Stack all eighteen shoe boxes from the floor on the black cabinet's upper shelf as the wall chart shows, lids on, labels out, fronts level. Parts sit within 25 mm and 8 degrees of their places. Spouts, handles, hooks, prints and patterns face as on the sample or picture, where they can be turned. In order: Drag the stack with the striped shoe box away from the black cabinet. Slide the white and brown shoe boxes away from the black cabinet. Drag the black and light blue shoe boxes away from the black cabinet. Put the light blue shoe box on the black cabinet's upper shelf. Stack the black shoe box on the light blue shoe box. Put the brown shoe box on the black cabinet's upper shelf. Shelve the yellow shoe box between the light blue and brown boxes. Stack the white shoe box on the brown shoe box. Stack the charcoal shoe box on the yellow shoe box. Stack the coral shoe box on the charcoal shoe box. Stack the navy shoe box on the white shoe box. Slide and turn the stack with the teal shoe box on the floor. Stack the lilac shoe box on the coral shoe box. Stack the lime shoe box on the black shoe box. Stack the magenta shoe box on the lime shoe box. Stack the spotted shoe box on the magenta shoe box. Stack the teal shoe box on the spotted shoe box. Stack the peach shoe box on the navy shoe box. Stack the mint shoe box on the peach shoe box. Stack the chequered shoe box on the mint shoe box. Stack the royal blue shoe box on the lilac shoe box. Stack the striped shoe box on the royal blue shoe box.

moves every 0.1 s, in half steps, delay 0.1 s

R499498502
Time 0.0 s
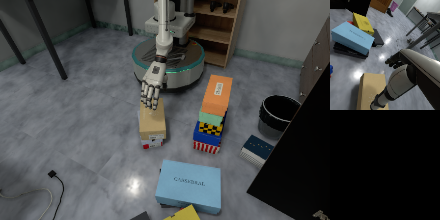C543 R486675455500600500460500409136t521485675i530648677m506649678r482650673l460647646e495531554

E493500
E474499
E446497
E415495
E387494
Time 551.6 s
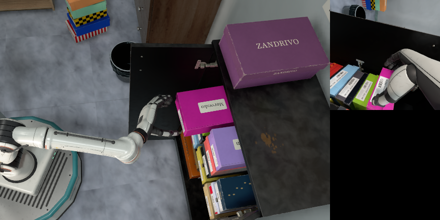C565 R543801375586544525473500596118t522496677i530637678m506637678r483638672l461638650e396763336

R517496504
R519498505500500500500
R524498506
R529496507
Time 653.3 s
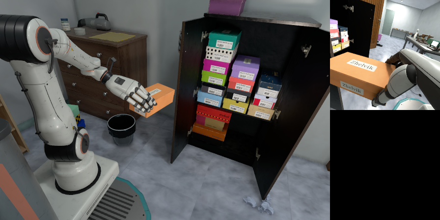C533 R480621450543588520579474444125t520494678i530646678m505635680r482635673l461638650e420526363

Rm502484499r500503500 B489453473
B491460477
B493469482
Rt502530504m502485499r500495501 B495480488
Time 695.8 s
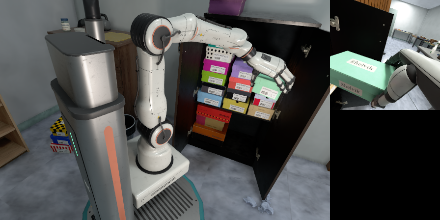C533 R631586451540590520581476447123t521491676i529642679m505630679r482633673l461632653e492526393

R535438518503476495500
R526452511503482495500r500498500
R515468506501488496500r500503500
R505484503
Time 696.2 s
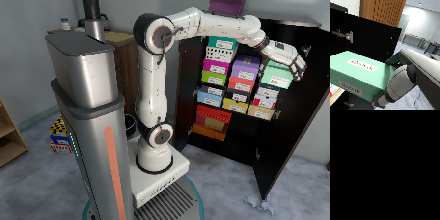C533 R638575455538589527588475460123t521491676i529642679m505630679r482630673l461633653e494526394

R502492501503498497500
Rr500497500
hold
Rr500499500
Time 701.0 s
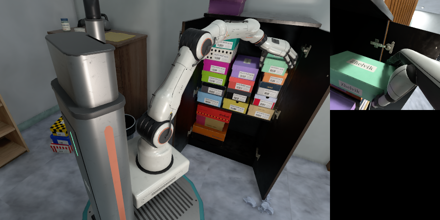C533 R664581507541587528587472460122t521491676i529641679m505630679r482631673l461633653e531540428

R501508498r500499500
R499508498
R498510499
R498510499r500501500
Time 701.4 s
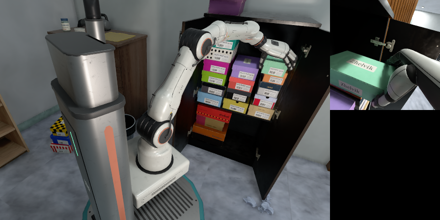C533 R664583507541587528587472460122t521491676i529641679m505630679r482631673l461633653e531540427

R499498498
hold
Rt501538503m501484499r500499500
hold
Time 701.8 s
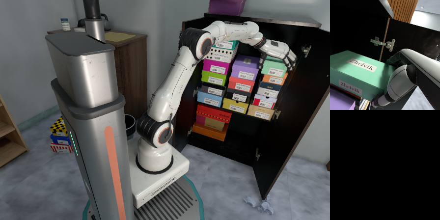C533 R664584507541587528587471460122t522492676i529642679m505630679r482632673l461633653e530540427

hold
Rr500501500
Rt500534503i499483503m501486499
Rt500515503i499492502m501494500l500501500
Rt500499500i500501500m500500501r500499500
Ri500501500m500501500r500501500
Rt500499500i500501500m500501500r500502500l500502499
Rt500499500i500502499m500502499r500503500l500502499
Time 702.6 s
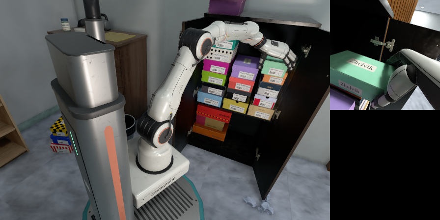C533 R664583507541587528587471460127t522489676i529643679m505632680r482632673l461634652e530540427

Rt500498500i500506498m500503500r500504500l500504499
Rt501493498i500506496m500515499r500512500l500510495
Rt501494498i500516491m500517498r500514499l500511494
Rt500496498i500510494r500513499l499510494
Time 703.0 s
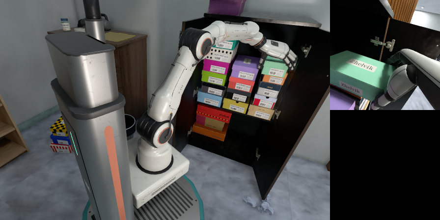C533 R664584507541587528587471460136t522485675i529648677m505639680r482639673l461639650e530540427

Rt499500500i500504498r500507499
R500494500i500497502l499505497
R500488500i500495503m500501499l499505497
R499480498i500496503
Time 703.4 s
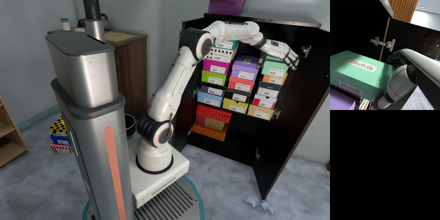C533 R664583507541587528587472460136t521481674i529656672m505651677r482652672l461644647e531540427

R497470495i500496503l499505497
R495462488
R491460481
R487464472
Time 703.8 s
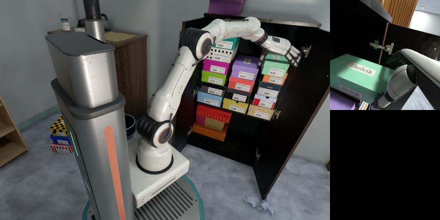C533 R663578506541587528587472460136t521482674i529651676m505652677r482652672l461646646e530539427

R481474462502500501500
R477488456506502502500
R476494458512504503500t501502501i500499501m500499501r500498501l499498501
R478500465519506507500t500508502i500493502m500493501r500493501l500493504
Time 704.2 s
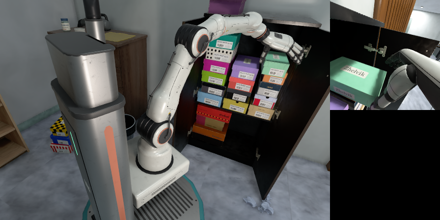C533 R660573499541586530587473459136t521482674i529651676m505652677r482652672l461646646e525535421

R483500473525506509500t500513502i500488502m500488501r500487501l500490505
R483500479528506510500t500513502i500488501m500489501r500488500l500489505
R484500481528508510500t501511501i501493499m500488500r500489500l500490504
R486502484527508509500i501492499m500488500r500489500l500490503
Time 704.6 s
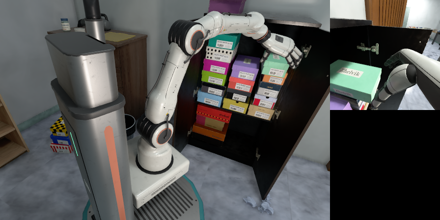C533 R656573493538582543586485452124t521493676i529637679m505640678r482639673l461635652e519531414

R489504487523506508500i500490500m500488500r500488500l500490501
R492508490515504504500t499503498i500489500m500488500r500489500l500488500
R495512495510502503500t499509499i500489500m500488500r500488500l500488500
R498514499t500511500i500489500m500488500r500488500l500488500
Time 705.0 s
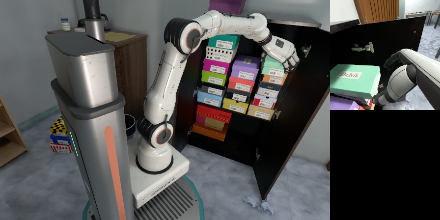C533 R653574491536575555584499446103t522501677i530625678m505625678r482625673l461619655e516530410

R499516502t500512500i500489500m500488500r500488500l500489500
R499518504t500512500i500488500m500488500r500488500l500495500
R501518504t500511500i500488500m500488500r500488500l500497500
R501518502t500511500i500494500m500495500r500495500
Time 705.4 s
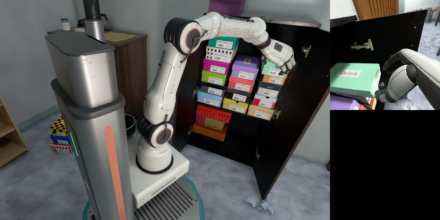C533 R653577492536574556584500446072t521516677i530610678m505609678r482609673l461605655e516530410

R501516502t500511500i500494500m500495500r500496500
R499516502t500501500i500498500m500499500l500499500
R501516504t501510498i500491498m500495499
R503514505t500503500i500499500m500499500
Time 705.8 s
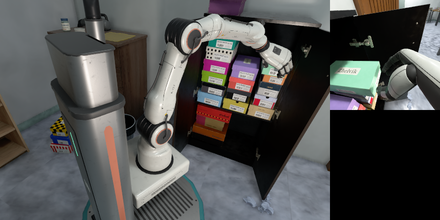C533 R654582493536574556584500446052t521527677i530601678m505601678r482601673l461604655e517530411

R504512507t500504500
R506508510t500507499i500498500m500498500
R507502512t500501500i500501500m500501500
R510498515m500501500
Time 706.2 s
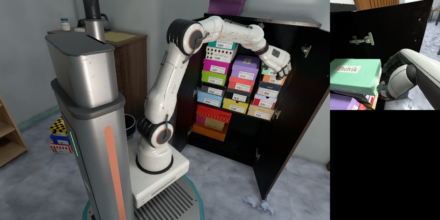C533 R655585495536575556584500446044t522533676i530599678m505599678r482601673l461604655e519531413

R514498518
R518500524
R524498527
R530498529
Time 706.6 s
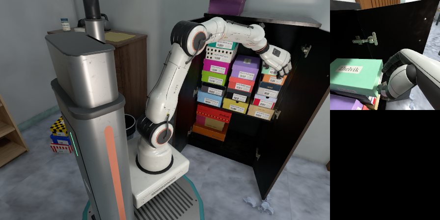C533 R658585499536575556584500446046t521533676i530600678m505600678r482601673l461604655e523533416

R535496532
R537496533
R537498533
R533498530
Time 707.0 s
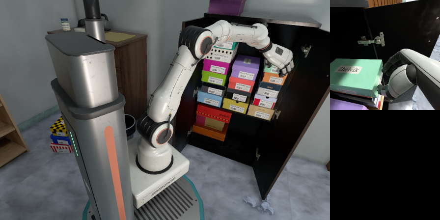C533 R666585506535575556584500446046t521533676i530600678m505600678r482601673l461604655e531538422

R528498528
R521496520
R517498515
R512498509
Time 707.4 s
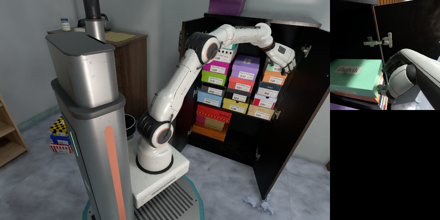C533 R672585513535575556584500446046t521533676i530600678m505600678r482601673l461604655e537544428

R507498506
hold
R500496500
hold
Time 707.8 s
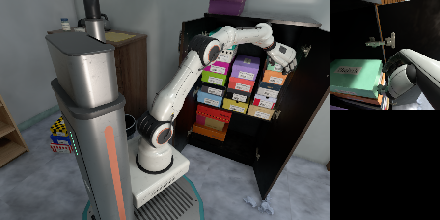C533 R674585514536575556584500446046t521533676i530600678m505600678r482601673l461604655e539546430

hold
R493498486
R487498472
R480496459
R475498454
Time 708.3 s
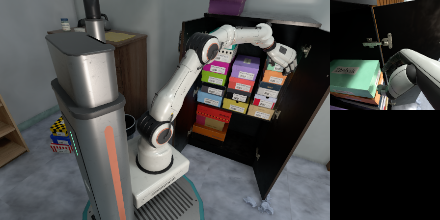C533 R672585511536574556584500446046t521533676i530600678m505600678r482601673l461604655e537544427

R477498454
R483498464
R489500480
R496500493
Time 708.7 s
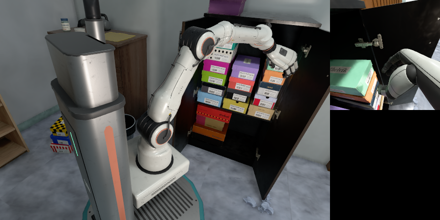C533 R668585502536574557584500446046t521533676i530600678m505600678r482601673l461604655e531538421

hold
hold
R492510492498502499500t500497500i500503500m500503500r500504500l500503500
R482522483496502499500t500491500i500509500m500509500r500509500l500509500
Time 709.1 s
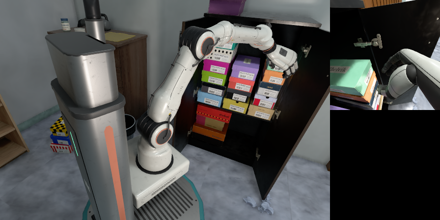C533 R668585502536574556584500446046t522532676i530600678m505600678r482601673l461604655e531537421

R470538471494502500500t500486500i500514500m500514500r500514500l501511500
R462552463492504500500t500483500i500516500m500516500r500516500l500516500
R454566455490504499500t500483500i500517500m500517500r500517500l500517499
R449572451490504499500t500483500i500517500m500517500r500517500l500516497
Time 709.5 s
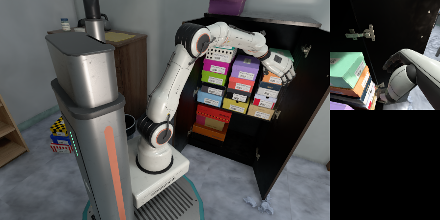C533 R661595495538577551583496444080t521516676i530618678m505618678r482619673l461621655e526534418

R448572449490502499500t500483500i500517500m500517500r500517500l500513495
R446574446487504501500t500483500i500512500m500517500r500516499l500513494
R446574446487504501500t500483499i500511500m500517500r500516499l499513494
R446574446487504501500t500487498i500513498m500514499r500513499l499511494
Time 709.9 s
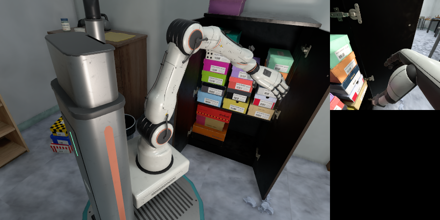C533 R650612483540580544581491442125t521493677i530638678m505641678r482641673l461640649e518531413

R447574444487504501500i500510498r500508499
R447574444487504501500t500497499i500506498
R447574444487504501500
R447574444489504501500l499505497
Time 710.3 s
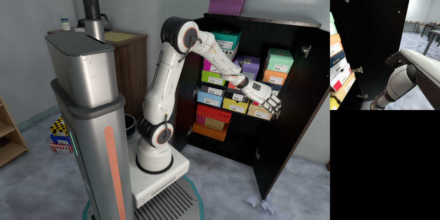C533 R638628471542584535580485441136t521483675i530650676m505651677r482652672l461644647e514529409

R449572445489504501500
R447572442487504501500
R447570442487504501500
R449570443489504501500
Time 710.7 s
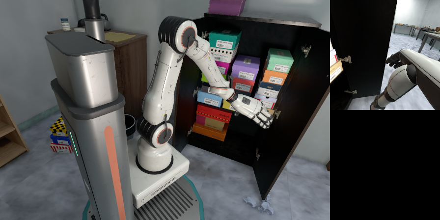C533 R627644458543586527578480441136t521482674i530651676m505651677r482652672l461646646e512529408

R452566446489504501500
R457558453489502501500
R465546462491502502500
R476530475496502501500
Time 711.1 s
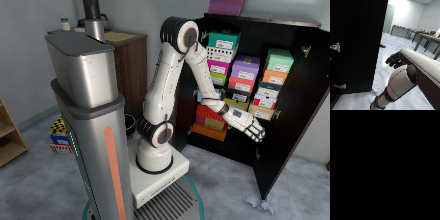C533 R617658447543588519577475441136t521482674i530651676m505651677r482652672l461646646e513529410

R487514486
hold
R501500498
hold
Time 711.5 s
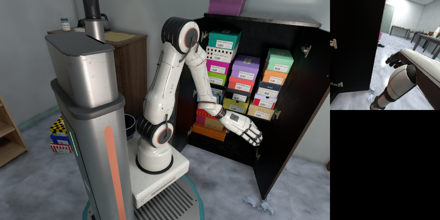C533 R614661444544588518576474441136t521482674i530651676m505651677r482652672l461646646e514529411

B499500501
B495502507
B488507518
B478512531
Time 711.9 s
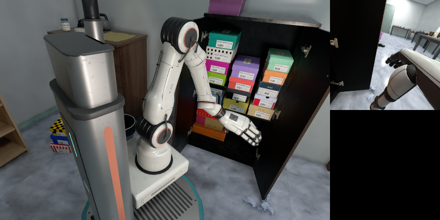C533 R612661446543588519577475442136t521482674i530651676m505651677r482652672l461646646e513530411

B469515544
B461518555
B455521564
B451522568
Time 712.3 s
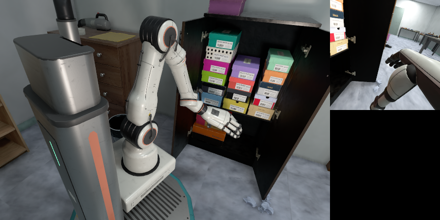C533 R587661459540588525585475453136t521482674i530651676m505652677r482652672l461646646e496529411

B448523574
B447524575
B449523573
B451522569
